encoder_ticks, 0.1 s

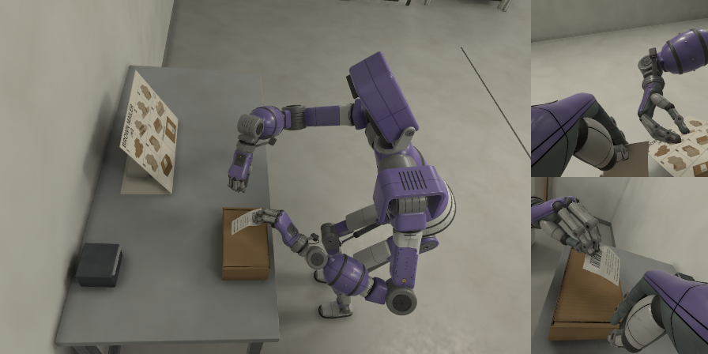R joints 94 20 -48 88 72 -85 -8, 550 13 947, -11 2 -99, 45 89 -4, 7, tips 15 35 125, 21 57 126, 4 55 126, -13 57 122. L joints 20 39 -7 125 -17 9 48, 498 144 965, 83 -46 -32, -21 27 -94, 0, tips 16 -43 123, 20 -51 125, 5 -52 125, -12 -44 119. Torso joints 373. Base. Camera 633 872 2054, -11 -63 -77, -99 5 11
3122,2273,1500,3047,2870,1087,1961,7,15,35,125,21,57,126,4,55,126,-13,57,122,2270,2487,1974,3467,1857,2154,2595,0,16,-43,123,20,-51,125,5,-52,125,-12,-44,119,373,0,0,2048

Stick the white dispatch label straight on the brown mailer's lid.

3121,2274,1500,3048,2870,1087,1962,0,15,41,124,21,50,125,4,51,125,-13,52,122,2269,2481,1975,3464,1858,2159,2595,0,24,-78,102,18,-25,109,5,-41,117,-12,-44,119,373,0,0,2048
